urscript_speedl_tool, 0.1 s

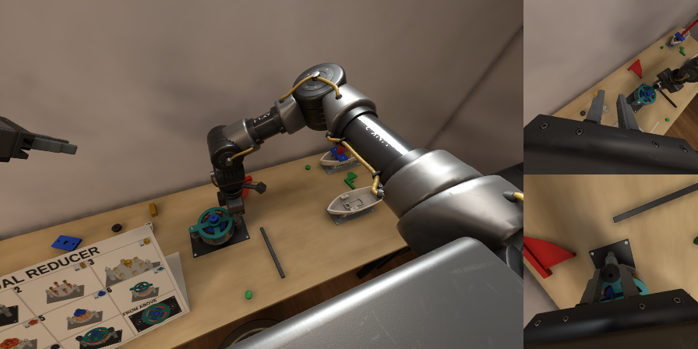R -86 604 364, 0 100 1, 27 1 -96, 29. L -429 298 345, 32 77 56, 87 0 -49, 23. Base. Camera 713, 0 75 66, 100 0 0

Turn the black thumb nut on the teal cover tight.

speedl(in_tool([0.000, 0.000, 0.000, 0.00, 0.00, 0.00]), a=5) # right
rq_move(254) # right
speedl(in_tool([0.000, 0.000, 0.000, 0.00, 0.00, 0.00]), a=5) # left
rq_move(202) # left
set_base([0.000, 0.000, 0.00])
